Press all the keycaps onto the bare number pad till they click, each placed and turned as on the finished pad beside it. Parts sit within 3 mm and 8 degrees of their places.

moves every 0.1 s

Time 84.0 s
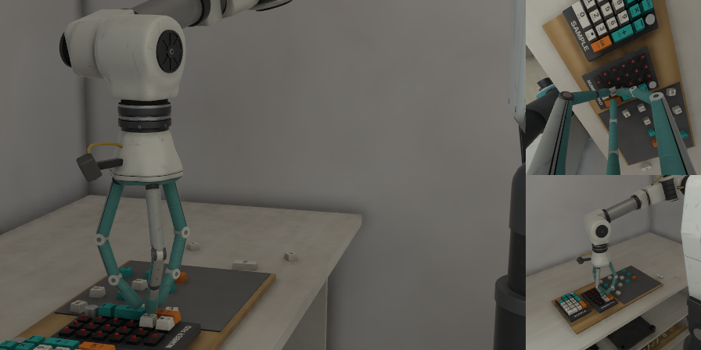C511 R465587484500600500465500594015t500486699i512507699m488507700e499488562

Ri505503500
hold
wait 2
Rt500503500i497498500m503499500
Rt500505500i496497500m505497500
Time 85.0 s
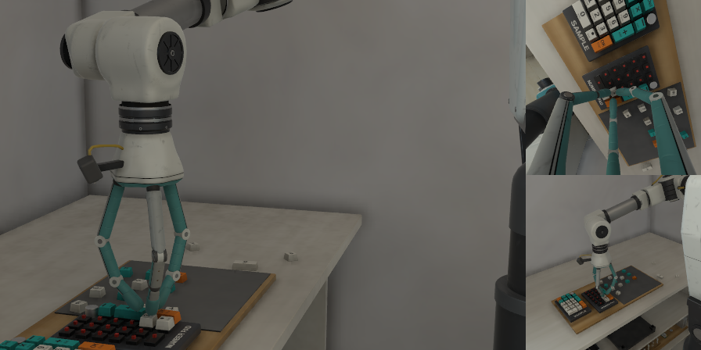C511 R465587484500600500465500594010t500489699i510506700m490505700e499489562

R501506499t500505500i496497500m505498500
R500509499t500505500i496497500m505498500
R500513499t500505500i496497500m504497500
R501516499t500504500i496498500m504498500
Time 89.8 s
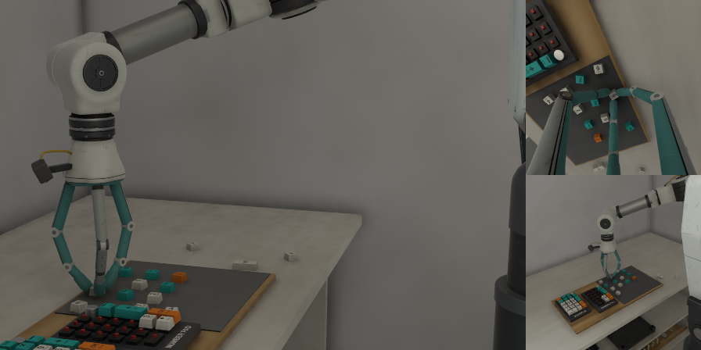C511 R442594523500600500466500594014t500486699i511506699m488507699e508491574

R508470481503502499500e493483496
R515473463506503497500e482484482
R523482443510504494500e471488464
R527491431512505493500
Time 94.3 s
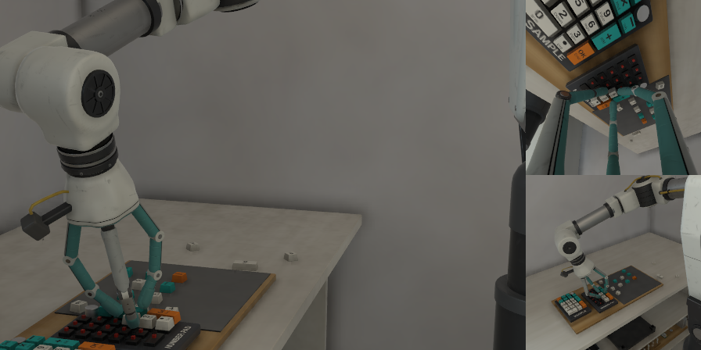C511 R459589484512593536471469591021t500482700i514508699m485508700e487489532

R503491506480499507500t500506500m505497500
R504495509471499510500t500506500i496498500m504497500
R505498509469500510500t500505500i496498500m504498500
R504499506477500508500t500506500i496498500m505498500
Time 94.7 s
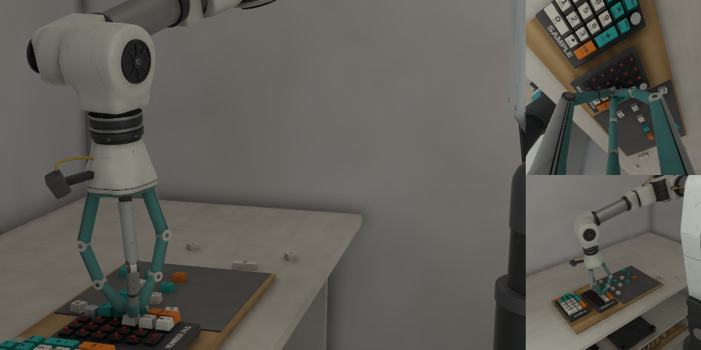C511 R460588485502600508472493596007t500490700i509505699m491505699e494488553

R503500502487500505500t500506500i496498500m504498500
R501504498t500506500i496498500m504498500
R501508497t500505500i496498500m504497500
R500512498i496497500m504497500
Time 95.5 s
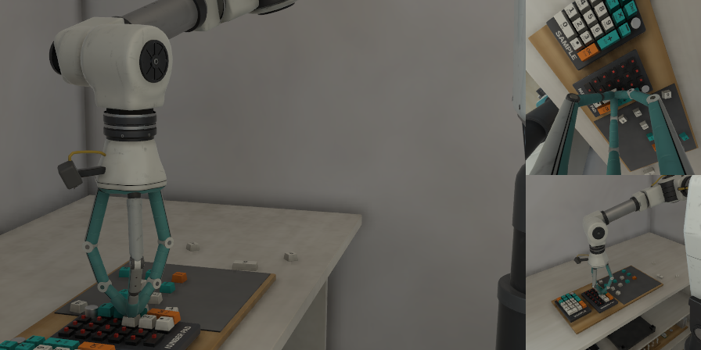C511 R460589484499600500472500596000t500498698i504505698m495504698e498490560

Rt500513495
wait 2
R501504501
R499493504500503499500m517488493
R488492516500515499500t500506497i490492495m510492495
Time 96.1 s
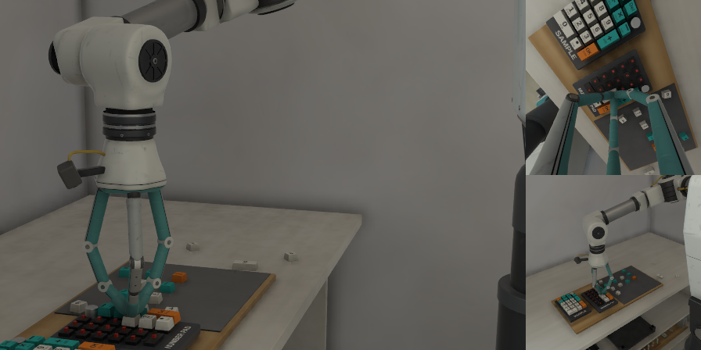C511 R460589485499600500473500596000t500497699i504504699m496503699e498490560

R474492530500529500500t500494500i503500499m497501499
R460494545500544500500t500485500i511505500m489506500
R453498553500552500500t500486501i512507501m488507501
R455509552500550500500
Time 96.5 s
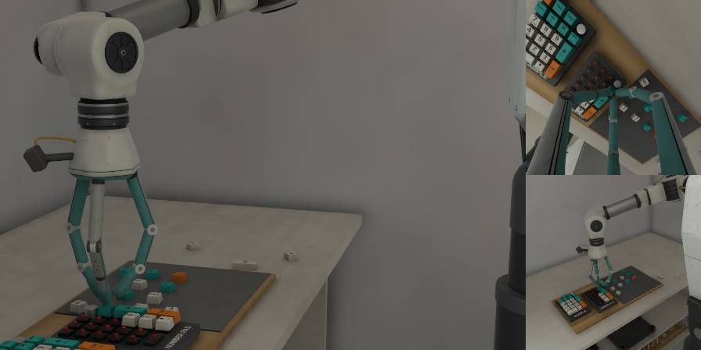C511 R449588497500600500512500599018t500484699i513507699m487508699e501490565

R463518543500542500500
R477518528501527501500
R488510514501514501500
hold
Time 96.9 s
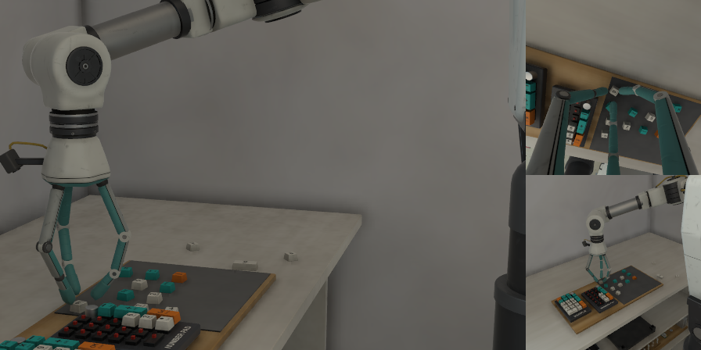C511 R439592508500600500547500588025t500481700i517510699m483510699e502493565

hold
hold
R501500499500500500500
hold
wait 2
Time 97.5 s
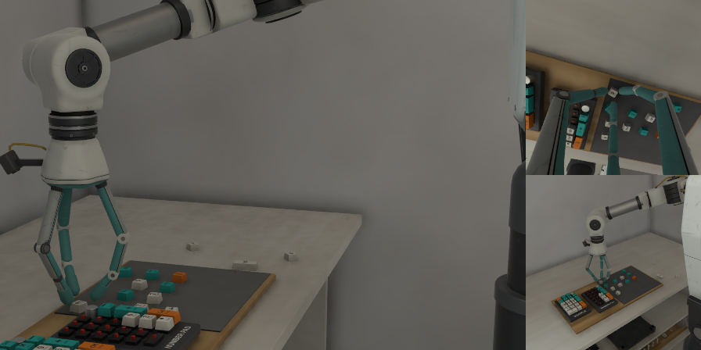C511 R439593508500600500549500587025t500481700i517510699m483510699e502493565

R500503498500501500500e498499498
R500506497e498501497
R500507497
R501506498500501500500
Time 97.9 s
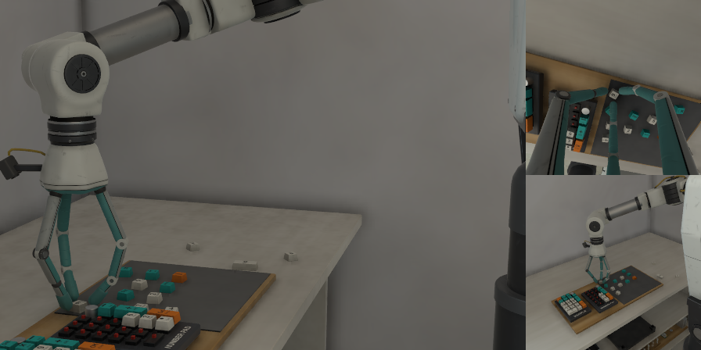C511 R438595508500600500549500587025t500481700i517510699m483510699e501493565

hold
R501501499
hold
Rt500503500i498499500m502499500
Rt500505500i496498500m504498500
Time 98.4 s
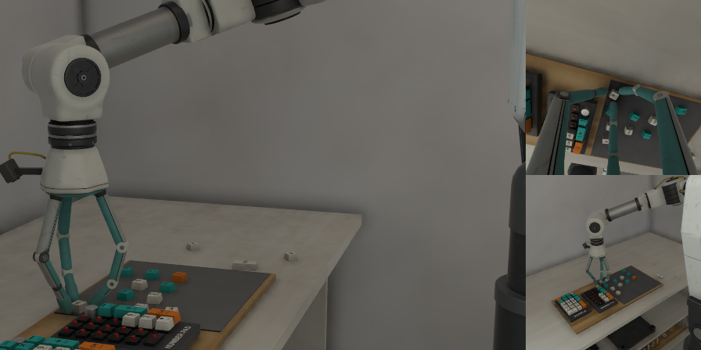C511 R439596508500600500550500587023t500482700i516509699m484509699e501493564

Rt500505500
Rt500504500i496497500m504498500
Rt500503499i497498499m503498499
Rt500505498i494496498m506496498
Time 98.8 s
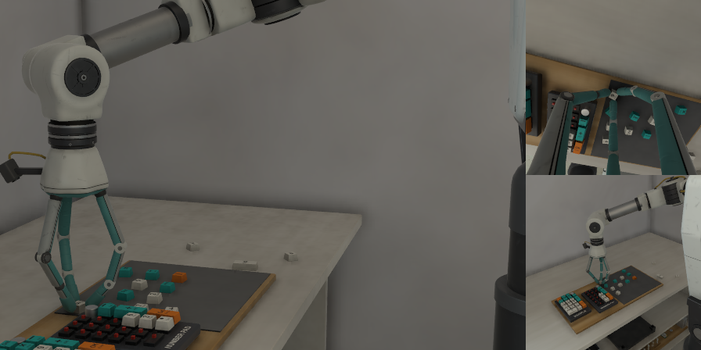C511 R439596508500600500550500587015t500487699i513507699m487507699e501493564

hold
Rt500505499i493496498m507496498
Rt500504499m507497498
Ri493497498
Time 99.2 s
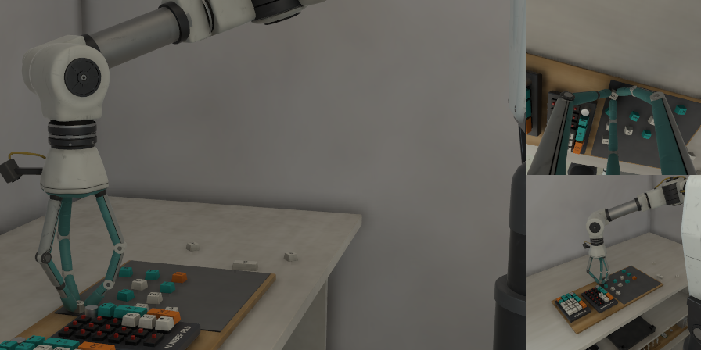C511 R439596508500600500550500587013t500489699i512506699m488507699e501493564

hold
hold
R501484499
R501471498
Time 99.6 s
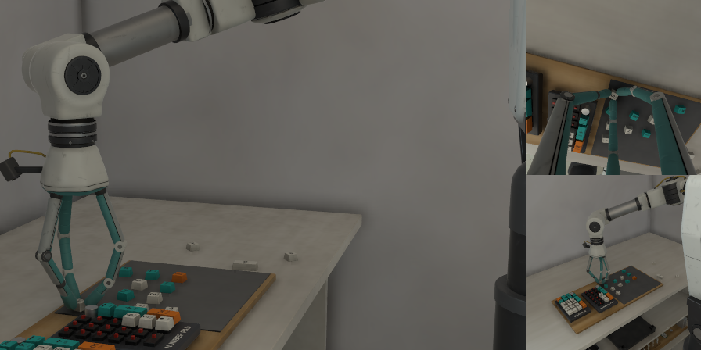C511 R439594508500600500550500587013t500489699i512506699m488507699e501493565

R504467494
R508475489501502500500
R511487483503513499500
R513494478506526498500
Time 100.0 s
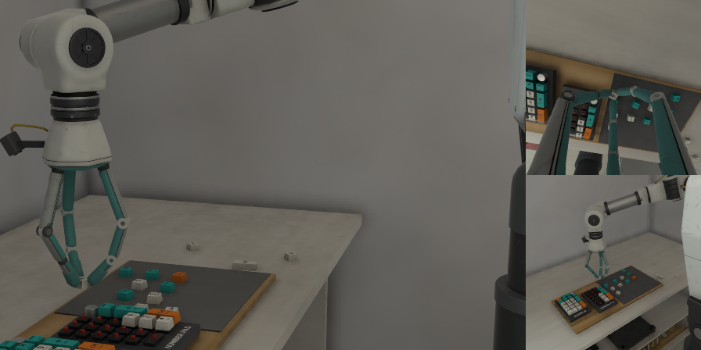C511 R441586505500600501556499583013t500489699i512506699m488507699e501489566

R515498473509539497500
R518499470512548498500
R519499468514552499500
R519499467516554501500
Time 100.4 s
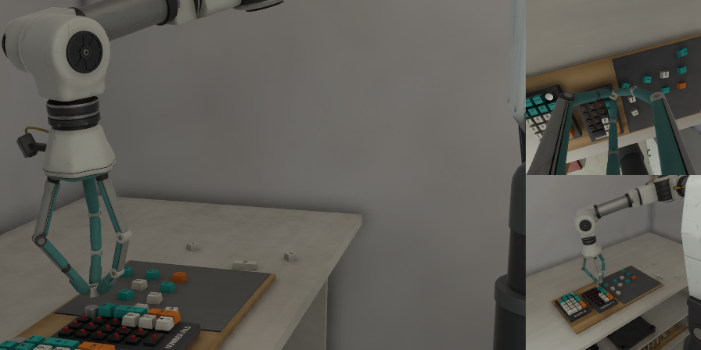C511 R446586497506599512589489544013t500489699i512506699m488507699e495489556

R519499467517555503500
R519500468517553505500
R517502472516547506500t500503499m508498497
R515504477513538505500
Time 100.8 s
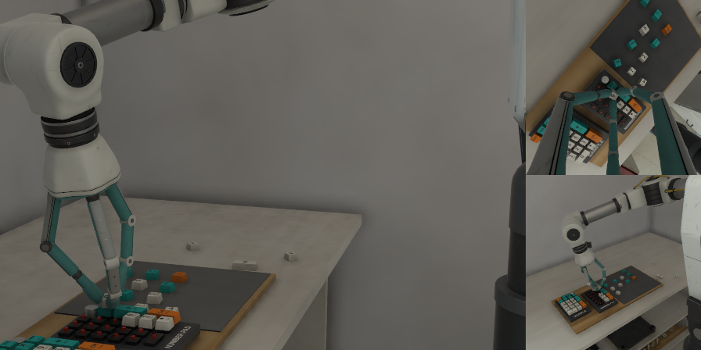C511 R452587488512596525599491488013t500489699i512506699m488507699e490490543

R509503485509525504500
hold
R502500497
hold
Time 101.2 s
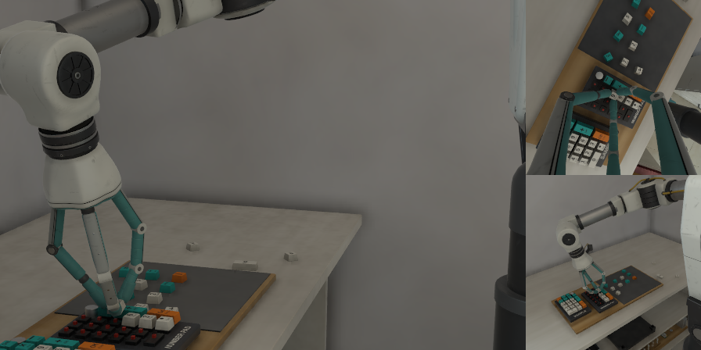C511 R454587485514595529596494472013t500489699i512506699m488507699e489492537

hold
R501499499i492498497m507497498
hold
hold
hold
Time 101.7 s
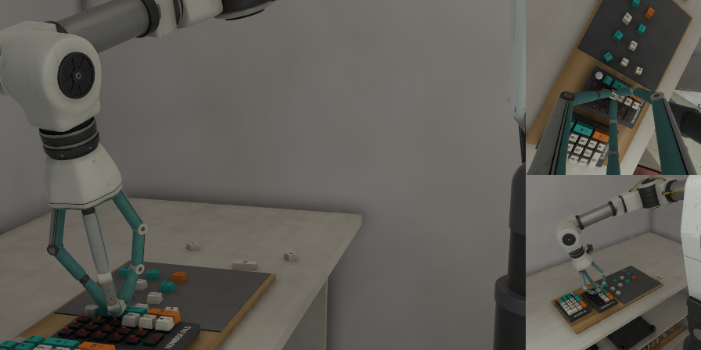C511 R454587485514595529596494472013t500489699i512507699m488507699e489492537

R499499500497503499500
R498500502494505498500
R498503502494505498500
R499506501
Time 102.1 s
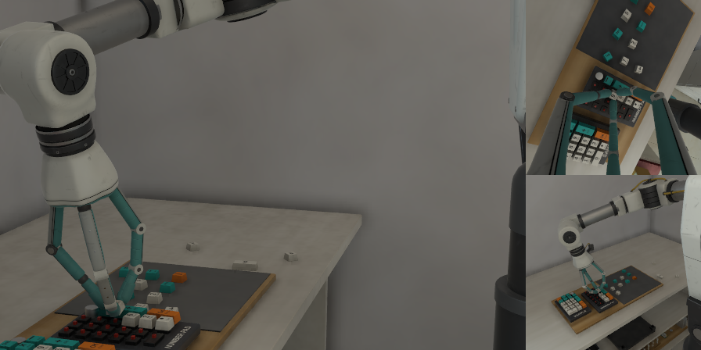C511 R454588486516596524595492469013t500489699i512507699m488507699e490493540

R500507499
R500506499
R501504499502500499500
R501501499504500498500t500502499i494498498m506498498
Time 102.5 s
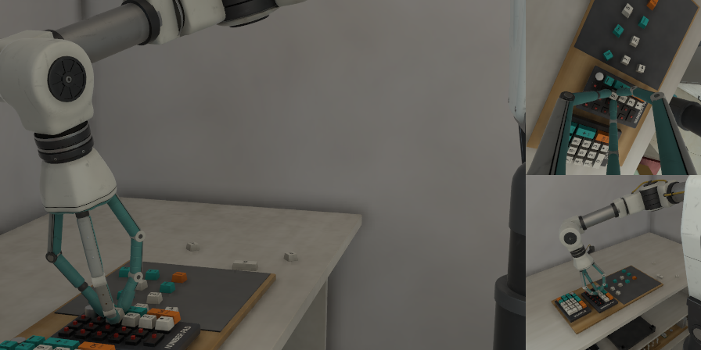C511 R454590486517596522594490468013t500489699i512507699m488507699e490494539

Rt500501500i498499500m502499500
Rt500499500i501500500m499500500
Rt500499500i501501500m499501500
Rt500498500i502501500m498501500
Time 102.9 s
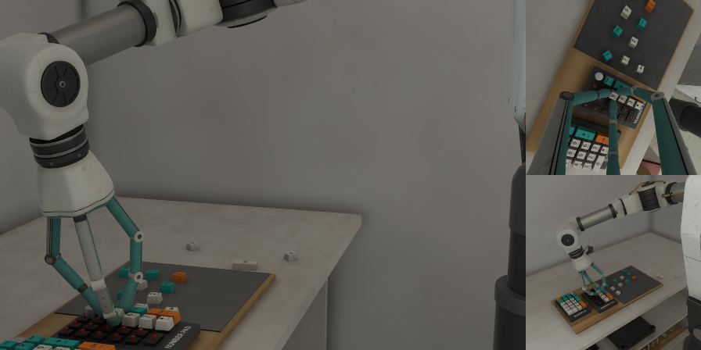C511 R454590486519595525594490467016t500488699i513507699m486508699e489494537

Rt500497500i502501500m498501500
Rt500495500i502501500m498501500
Rt500495500i502501500
Rt500497501m499501500
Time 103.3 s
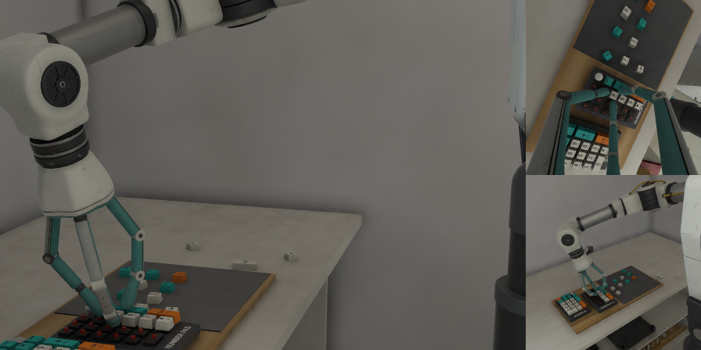C511 R454590486519595525594490467022t500483699i515509699m484509699e489494537

Rt500498501i501501500
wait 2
R501494499
R501490499499500501500t500502500i498499500m502499500
R502489501493500505500t500505500i496498500m504498500
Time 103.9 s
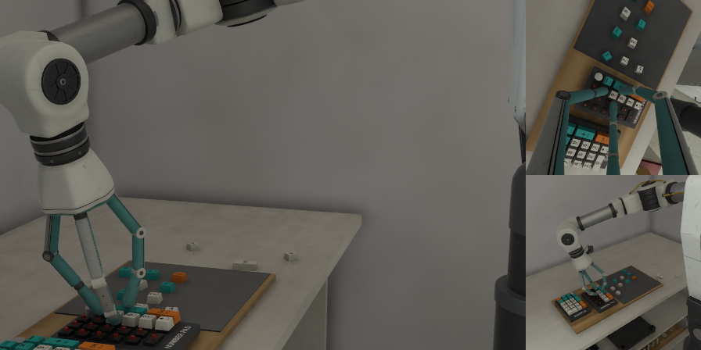C511 R454589486519595525594490467024t500482700i516509699m484509699e489494537

R504492503486500511500
R506496505481500515500t500505500i496498500m504498500
R507498505479500516500t500505500i496498500m504498500
R506500503484500512500t500505500i496498500m504498500
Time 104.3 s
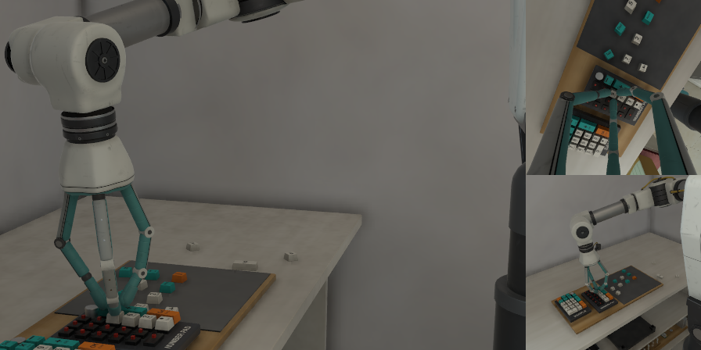C511 R454588486506599509595497469012t500489699i511507699m489507699e495493554

R503500501t500505500i496497500m504497500
R501504499t500505500i496497500m504497500
R500508498t500505500i496497500m504497500
R501513498t500504500i496498500m504498500
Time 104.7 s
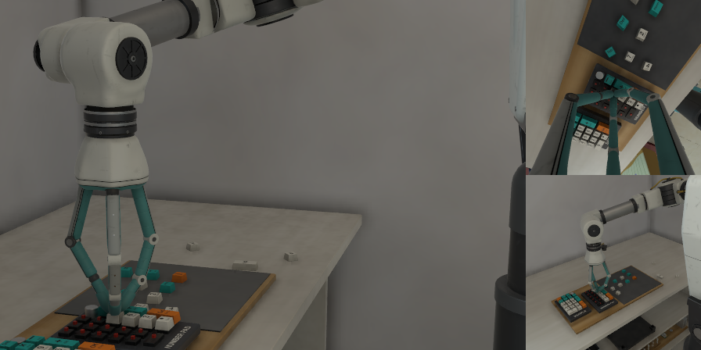C511 R454589486500600500595500469001t500494700i507504699m494504699e499494560

R501517499t500501499i496498500m504498500
R501518499t500501499
hold
Rt500501500i496499501
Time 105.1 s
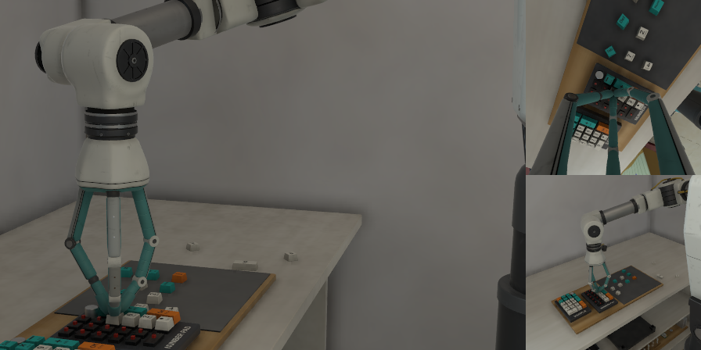C511 R454589486499600500595501468001t500493700i507503699m495502699e499495559

Rm503499501
hold
Rt500504499i497500500m503499500
R501510500t500509497i490496497m509495497
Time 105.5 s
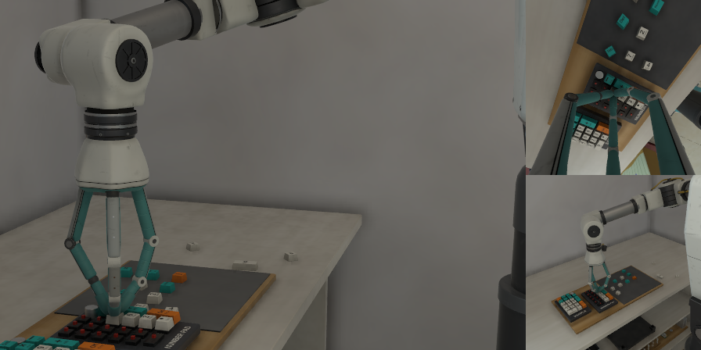C511 R454589486499600500595501468001t500493700i508503698m495503699e499495559

R501498500t500514494i484493493m515492493
R500492511500496499500t500511495i487494495m512493495
R499491529500489499500t500501498i498499498m502499498e511488523
R497492551500481500500t500490500i508505501m491505501
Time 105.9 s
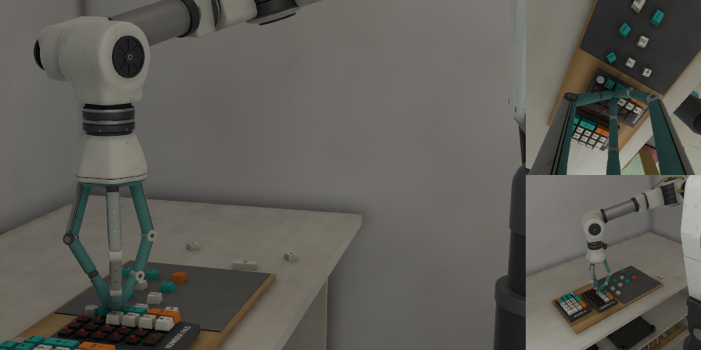C511 R454588491500600500597500475000t500494698i506502698m495503698e500494562

R495495569500474500500t500486501i511507501m487507501
R493501579500470500500i510507502
R492508583500469500500
R492511584501468500500
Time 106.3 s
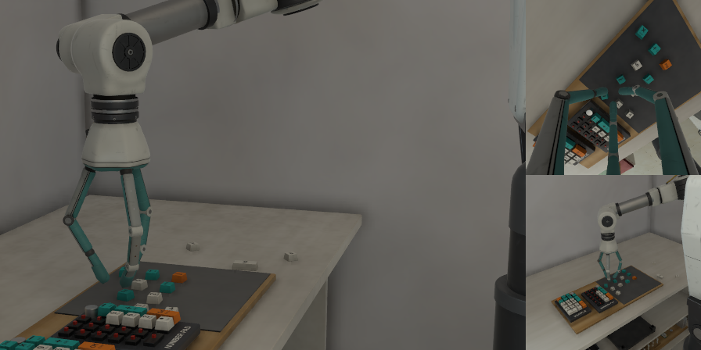C511 R451589516500600500600500506025t500481699i516510699m483510699e509490576

R492510584501468500500
R492506578501470500500
R494506567500474500500
R496505548500481501500
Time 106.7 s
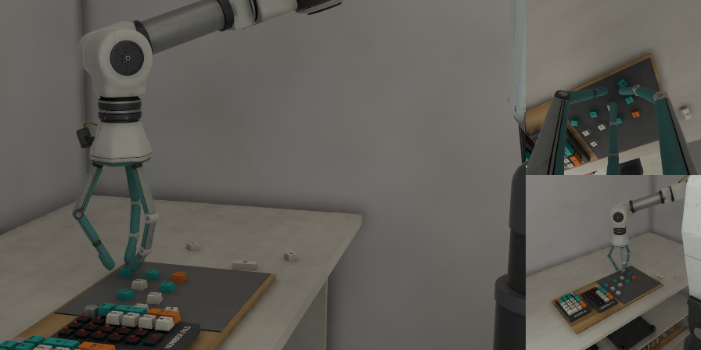C511 R448592540500600500593500537025t500481699i516510699m483510699e518490585

R498504527
hold
R500500502501498500500
hold
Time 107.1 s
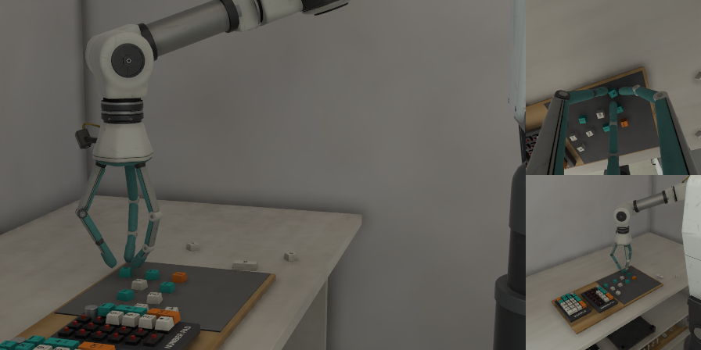C511 R448593545500600500590500543025t500481699i516510699m483510699e521490587

hold
hold
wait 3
R501502498
R501506497499499500500
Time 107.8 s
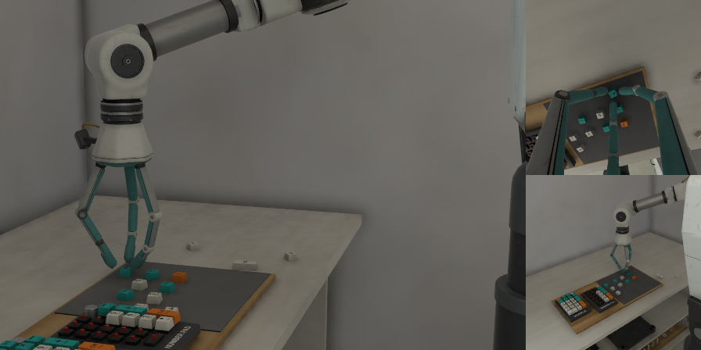C511 R448593545500600500590500544025t500481699i516510699m483510699e520490587

R501508497
R501506498
hold
hold
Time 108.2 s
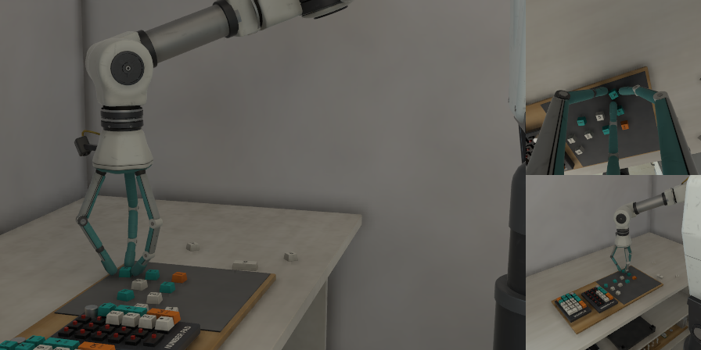C511 R448595545500600499590500544025t500481699i516510699m483510699e520491586

hold
Rt500504500i496498500m504498500
R501499499
Rt500504500i496497500
Rt500500501i500499500m499500500
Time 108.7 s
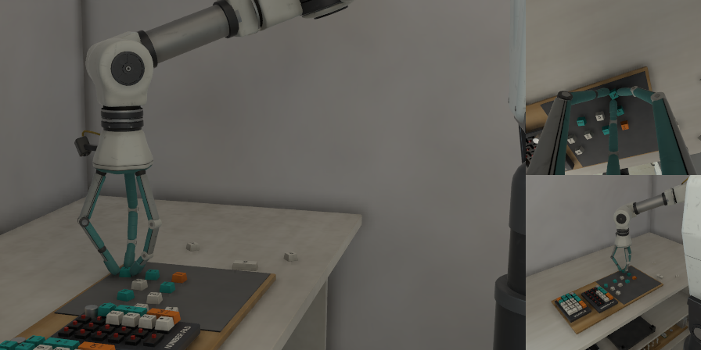C511 R448595545500600499590500544017t500485699i512507699m487508699e520491586

Rt500504499i495497498m505497498
Rt500506498i493496498m507496498
hold
Rt500504499i496498499m505497499
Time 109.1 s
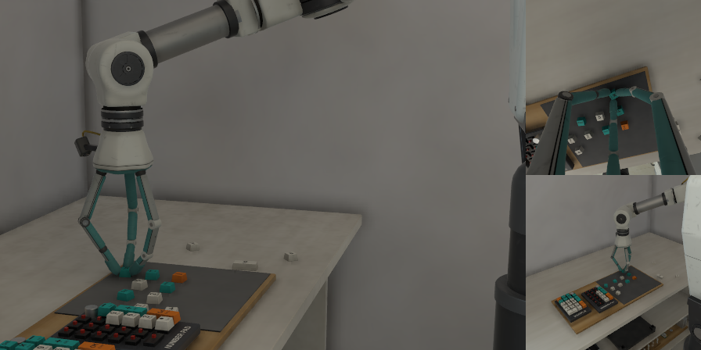C511 R448595545500600499590500544014t500486699i511506699m488508699e520491586

Rt500503499
Rm505496498
Ri496497498
hold
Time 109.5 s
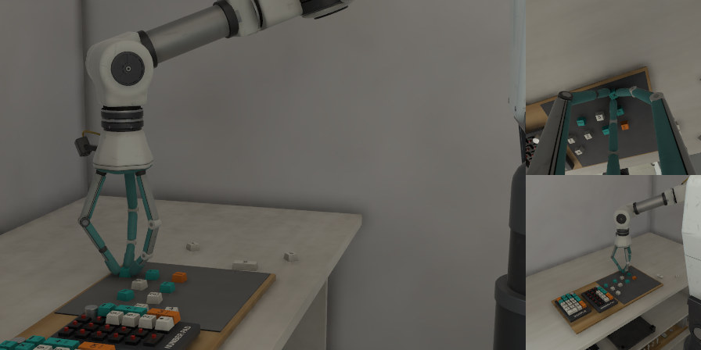C511 R448595545500600499590500544014t500486699i511506699m488507699e520491586

R500497499t500504499i495497498
R500488499
R501478495501498500500m506496498
R501478479503487499500
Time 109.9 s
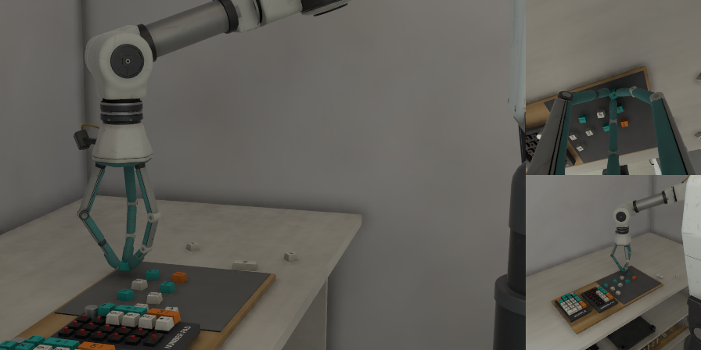C511 R448592544500600500589500545014t500486699i511506699m488507699e521490587

R501484458505474497500e474489480
R500492436507460494500e460494464
R499494422508452492500e452496451
R500492415508447490500e449496441
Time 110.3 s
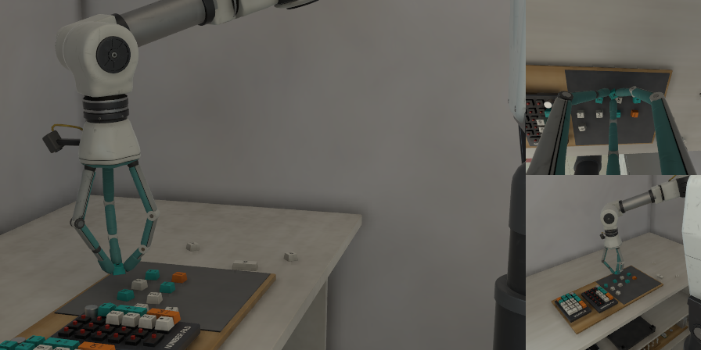C511 R448589525505600508562491578014t500486699i511506699m488507699e510487578

R501489414508445489500e450496433
R501491413507445488500
R501495415506446487500
R501500425505453487500
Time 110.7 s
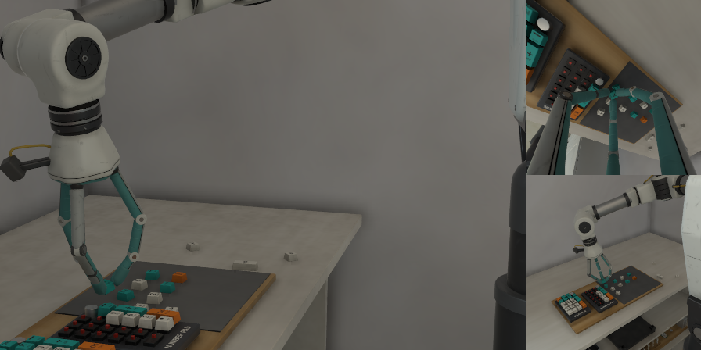C511 R448587499510598520505480598014t500486699i511506699m488507699e494487554

R501502439503462488500
R501502461502476492500
R502501480
hold
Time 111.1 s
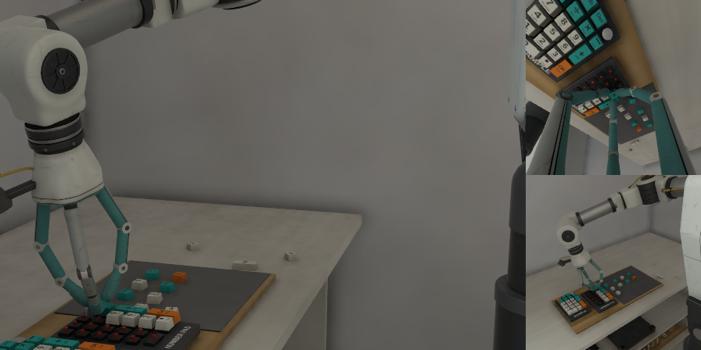C511 R449587487512596525477478595014t500486699i511506699m488507699e488488538

hold
hold
hold
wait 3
R500502499500500499500m505495498
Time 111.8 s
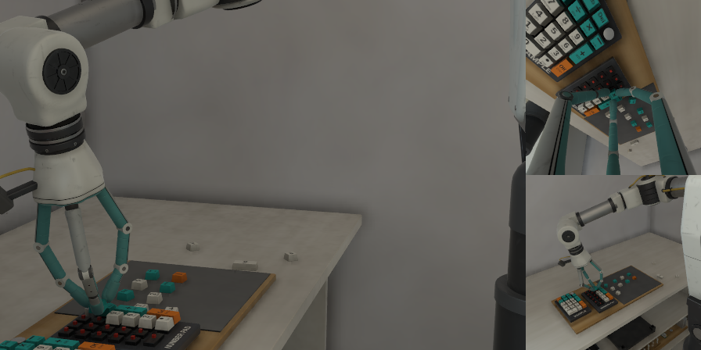C511 R449588487512596525476478595014t500486699i511506699m488507699e488488538

R500506499499501498500
R500507499
R500507499
R501504499503500498500
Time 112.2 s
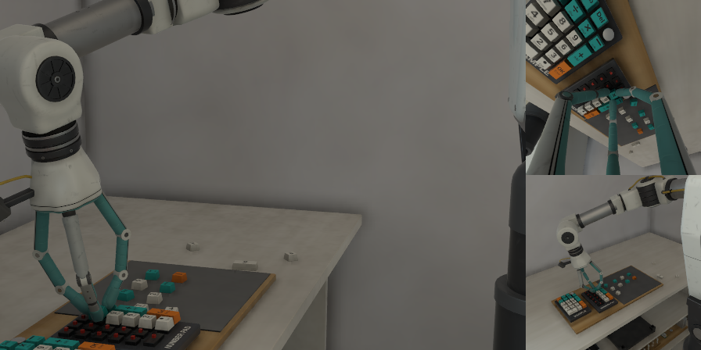C511 R449590487514596524477479595014t500486699i510506699m487506699e488490537

R501502499505500497500t500503499i497498499m505497498
Rt500501500i499499500m502499500
Rt500498500i501500500m499501500
Rt500497500i502501500m497502500
